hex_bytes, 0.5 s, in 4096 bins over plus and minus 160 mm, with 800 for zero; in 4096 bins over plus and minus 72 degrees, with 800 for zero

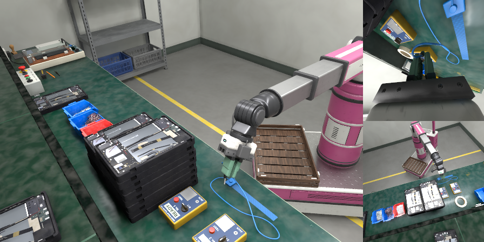R 96 609 614, -37 82 -44, 87 47 14, 9. Camera 715, -4 56 83, 100 8 0

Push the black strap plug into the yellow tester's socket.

68C6C67E77838B4446FFF
